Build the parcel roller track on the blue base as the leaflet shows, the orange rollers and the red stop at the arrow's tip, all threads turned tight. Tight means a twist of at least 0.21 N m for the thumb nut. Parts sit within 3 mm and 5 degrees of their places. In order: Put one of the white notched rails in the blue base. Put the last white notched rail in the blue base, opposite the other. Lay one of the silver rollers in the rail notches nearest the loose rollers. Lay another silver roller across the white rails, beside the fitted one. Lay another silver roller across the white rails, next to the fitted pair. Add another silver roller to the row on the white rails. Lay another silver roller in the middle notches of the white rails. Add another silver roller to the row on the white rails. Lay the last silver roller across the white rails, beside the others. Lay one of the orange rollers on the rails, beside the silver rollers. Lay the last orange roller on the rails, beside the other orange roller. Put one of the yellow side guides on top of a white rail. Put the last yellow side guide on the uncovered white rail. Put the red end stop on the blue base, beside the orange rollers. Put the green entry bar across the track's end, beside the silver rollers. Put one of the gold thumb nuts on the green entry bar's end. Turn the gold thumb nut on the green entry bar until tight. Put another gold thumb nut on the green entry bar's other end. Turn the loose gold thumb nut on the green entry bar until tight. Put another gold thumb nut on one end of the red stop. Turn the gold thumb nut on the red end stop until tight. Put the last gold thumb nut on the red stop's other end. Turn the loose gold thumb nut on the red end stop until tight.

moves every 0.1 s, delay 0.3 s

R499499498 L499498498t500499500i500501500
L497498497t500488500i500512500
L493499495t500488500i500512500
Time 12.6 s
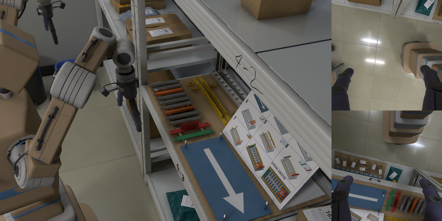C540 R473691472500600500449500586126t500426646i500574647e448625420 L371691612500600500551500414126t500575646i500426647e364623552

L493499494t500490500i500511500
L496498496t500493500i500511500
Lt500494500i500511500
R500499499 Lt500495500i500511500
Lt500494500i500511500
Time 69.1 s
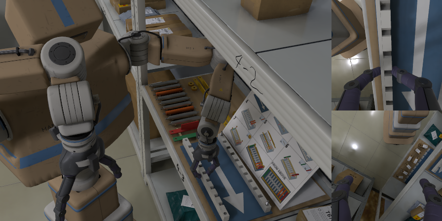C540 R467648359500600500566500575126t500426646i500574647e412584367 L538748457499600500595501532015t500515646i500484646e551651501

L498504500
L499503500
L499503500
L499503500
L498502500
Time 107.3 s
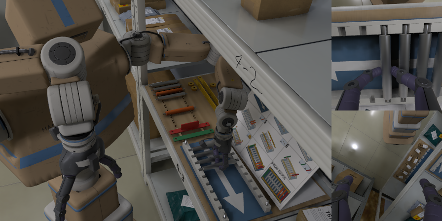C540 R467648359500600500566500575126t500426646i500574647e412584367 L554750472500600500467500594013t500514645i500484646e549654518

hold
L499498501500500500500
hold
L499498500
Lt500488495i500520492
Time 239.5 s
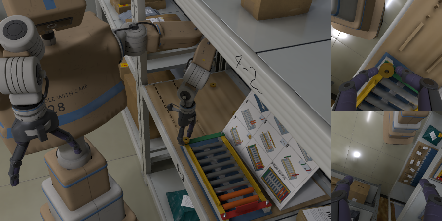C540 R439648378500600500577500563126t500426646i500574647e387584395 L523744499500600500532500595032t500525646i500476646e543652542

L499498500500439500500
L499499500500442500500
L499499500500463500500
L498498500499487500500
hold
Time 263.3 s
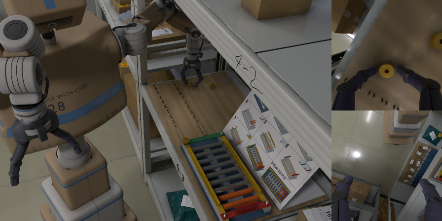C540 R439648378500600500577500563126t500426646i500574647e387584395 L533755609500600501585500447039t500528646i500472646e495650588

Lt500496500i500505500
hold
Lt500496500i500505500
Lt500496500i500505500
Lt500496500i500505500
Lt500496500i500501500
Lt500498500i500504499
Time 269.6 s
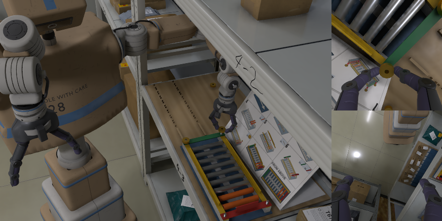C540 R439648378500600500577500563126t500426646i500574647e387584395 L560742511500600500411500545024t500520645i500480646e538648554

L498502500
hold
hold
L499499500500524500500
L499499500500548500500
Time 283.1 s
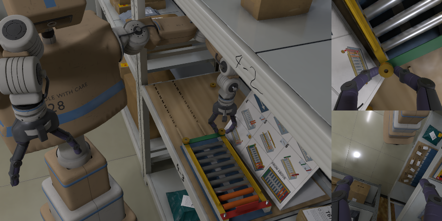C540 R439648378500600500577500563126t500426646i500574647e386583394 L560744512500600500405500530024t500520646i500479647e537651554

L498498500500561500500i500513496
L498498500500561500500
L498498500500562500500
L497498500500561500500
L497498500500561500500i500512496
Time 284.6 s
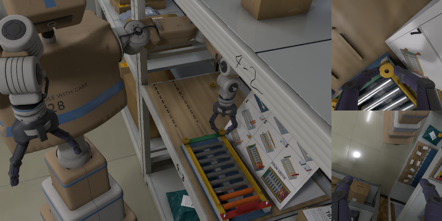C540 R439648378500600500578500563126t500426646i500574647e386583394 L560744512500600500588500452024t500521646i500480647e537651554

L499499501500561500500t500494498i500506498
L499498501500561499500
L499498501500560499500t500493498i500508498
L499498501500560500500t500492497i500509497
L499498500500557500500e503498497
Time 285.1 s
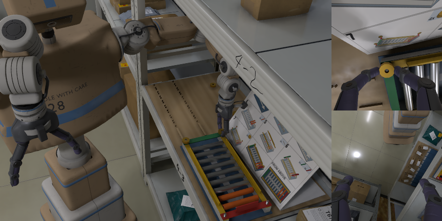C540 R439648378500600500577500563126t500426646i500574647e386583394 L560744512500600500495500400024t500521646i500480646e537651554

L499498500500536500500t500492498
L499498500500515500500
hold
hold
L498498500500498500500t500495498i500507498
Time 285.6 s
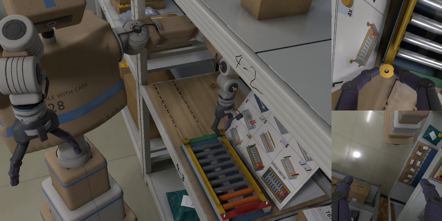C540 R439648378500600500577500563126t500426646i500574647e386583394 L560744512500600500421500439024t500520646i500480646e538650553

L498498500500492500500t500498499i500502499
L499498500500472499500t500501500i500499500
L499498500500452499500t500503500i500497500
L498498501500442500500t500503500
L498498501500439500500
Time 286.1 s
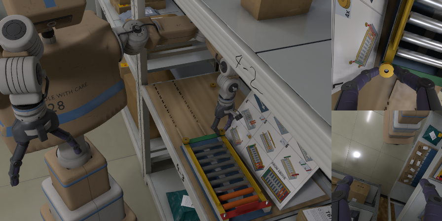C540 R439648378500600500577500563126t500426646i500574647e386583394 L560744512500600500427500432025t500521646i500479646e538650553

L499499500500438500500t500501500
L499499500500438500500
L499498500500439500500
L498498500500440500500
L498498500500439500500
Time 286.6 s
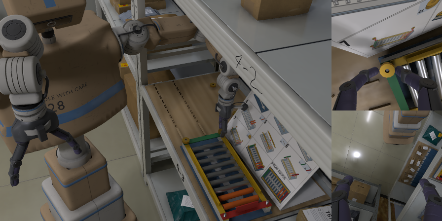C540 R439648378500600500577500563126t500426646i500574647e386583394 L560745512500600500524500403031t500524646i500477647e537650554

L499498500500438499500
L498499501500440500500
L498499500500439500500
L499498500500440500500
L499498500500439500500
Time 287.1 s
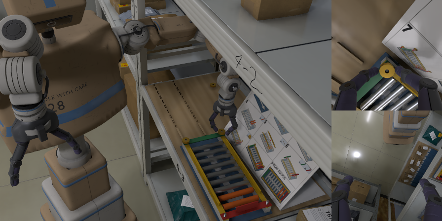C540 R439648378500600500577500563126t500426646i500574647e386583394 L560744512500600500598500478031t500524646i500477647e537650554

L499498500500439500500
L498498500500438500500
L498498500500439500500
L499498500500439500500
L499499500500439500500
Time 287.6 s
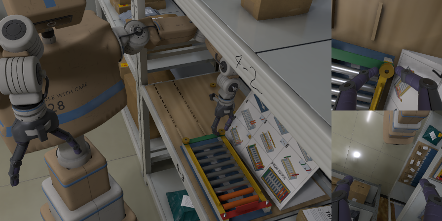C540 R439648378500600500577500563126t500426646i500574647e386583394 L560744512500600500563500577031t500524646i500477647e537651554

L499499500500440500500
L499498501500438500500e502497499
L498498501500439500500
L498498500500440500500
L498499500500440500500
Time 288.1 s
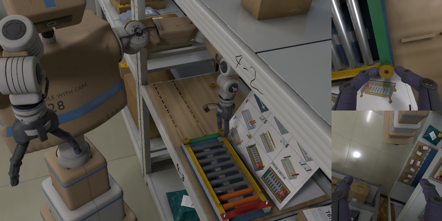C540 R439648378500600500577500563126t500426646i500574647e386583394 L560745512500600500458499591031t500524646i500477647e537651553

L499498500500438499500
L499498500500442499500
L498498501500465500500
L498498500499487500500
hold
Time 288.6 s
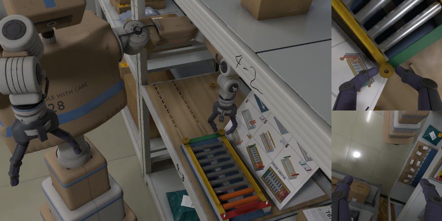C540 R439648378500600500577500563126t500426646i500574647e386583394 L560744512500600500400500504031t500524646i500476647e537651554

L499498500500500500500
hold
hold
L498499500500502500500t500496500i500505500
L498499500500508500500t500493498i500510497
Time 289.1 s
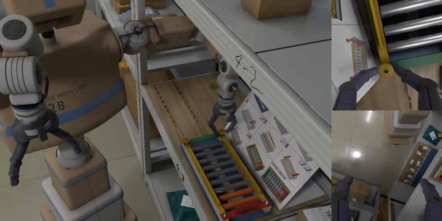C540 R439648378500600500577500563126t500426646i500574647e386583394 L560744512500600500402500482031t500524646i500476647e537651554

L498498501500527499500t500496500i500504500
L498498500500548499500t500494498i500509497
L498498500500558500500t500490496i500517494
L499499500500560500500t500488495i500520492
L499498500500562500500t500489496i500519493
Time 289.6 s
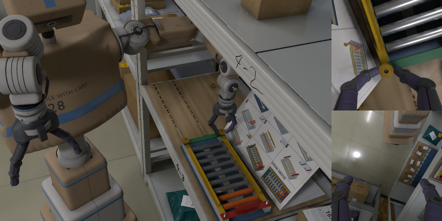C540 R439648378500600500577500563126t500426646i500574647e386583394 L560744512500600500400500510025t500520646i500479647e537651554

L498498500500561500500
L498498500500562500500i500518494
L498498500500562500500
L498498500500560500500
L498498500501561500500t500490496i500516494
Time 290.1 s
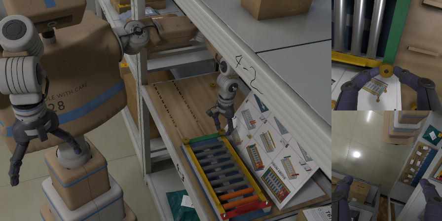C540 R439648378500600500577500563126t500426646i500574647e386583394 L560745512500600500464500593023t500519645i500480646e537651554

L497498500501562500500t500490497i500515495
L497498501500561500500t500491497i500514495
L498498501500561500500
L498498501500561500500t500491497i500512496
L498499501500561500500
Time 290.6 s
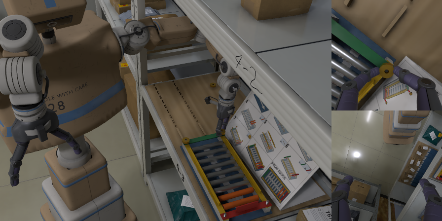C540 R439648378500600500577500563126t500426646i500574647e386583394 L560745512500600500566500575023t500520646i500481646e537651554

L498499501500562500500t500492497i500511496
L498498501500561500500
L498498501500562500500
L498498501500561499500
L498498501500560499500t500490497i500512496
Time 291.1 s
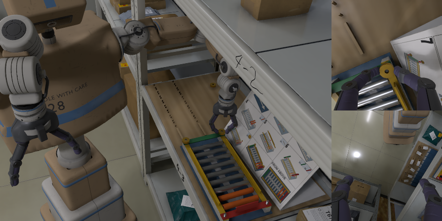C540 R439648378500600500577500563126t500426646i500574647e386583394 L560745512500600500597500474023t500520646i500481646e537651554

L498499501500561500500i500513496
L499499501500561500500t500489497e503498497
L499498501500560500500t500490497
L498498500500560500500i500512496
L498499501500560500500t500492497i500511496
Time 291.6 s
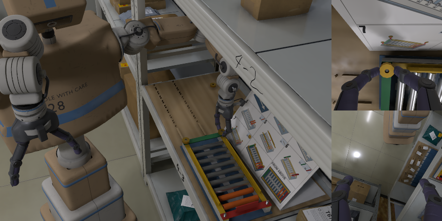C540 R439648378500600500577500563126t500426646i500574647e386583394 L560745512500600500519500402023t500520646i500481646e537650554

L499499500500556500500i500510497
L499498500500536500500t500493498i500509497
L498498500500514500500
hold
hold
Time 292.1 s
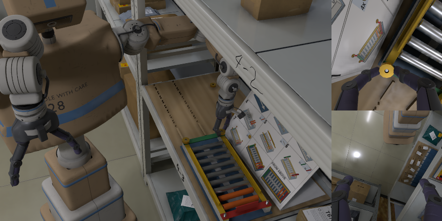C540 R439648378500600500577500563126t500426646i500574647e386583394 L560745512500600500425500434023t500520646i500480646e538650553

L499499501500497500500t500495499i500507498
L499499501500492500500t500498499i500503499
L498498500500473500500t500501500i500499500
L498498500500452499500t500503500i500497500
L499499500500442499500
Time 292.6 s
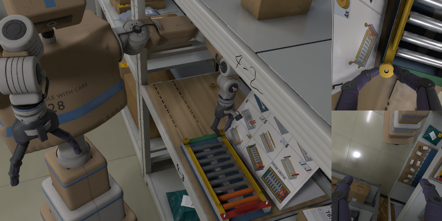C540 R439648378500600500577500563126t500426646i500574647e386583394 L560745512500600500423500436024t500520646i500480646e538650553

L499499500500439500500
L499498500500439500500
L499498500500439500500
L498498500500439500500t500501500
L498498500500438500500
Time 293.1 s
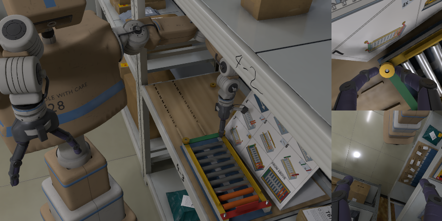C540 R439648378500600500577500563126t500426646i500574647e386583394 L560745512500600500503500400030t500523646i500477646e537650554

L499498500500439500500
L499499501500440500500i500499500
L498498500500439500500
L498498500500440500500
L498498500500440500500
